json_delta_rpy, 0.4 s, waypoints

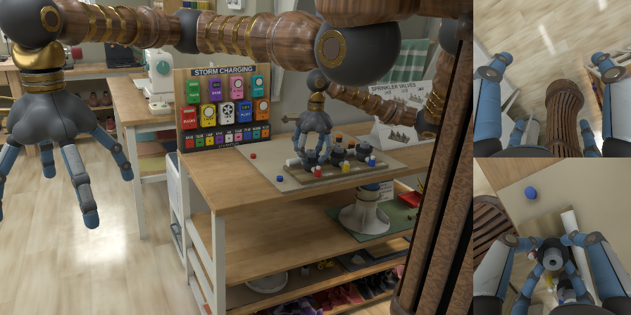R 517 -268 90, -1 1 -100, 8 -100 -1, 59, tips 0 -39 179, 40 -4 179, 6 40 179, -38 5 178. L 376 624 327, -1 0 -100, 100 -1 -1, 195, tips 0 110 179, 110 0 179, 0 -110 179, -110 0 179. Camera -231 768 639, 68 -60 -41, -66 -75 0

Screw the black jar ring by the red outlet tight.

{"right": {"position": {"x": 1.2, "y": 1.3, "z": -0.7}, "rotation": {"roll": -0.3, "pitch": -0.4, "yaw": -14.0}, "grip": 0.23, "thumb": {"thumb_x": 0.0, "thumb_y": 10.4, "thumb_z": -3.9}, "index": {"index_x": -11.8, "index_y": 10.3, "index_z": -4.5}, "middle": {"middle_x": -12.4, "middle_y": -14.5, "middle_z": -5.2}, "ring": {"ring_x": 13.8, "ring_y": -11.4, "ring_z": -5.1}}, "left": {"position": {"x": 0.5, "y": -0.1, "z": 0.0}}}
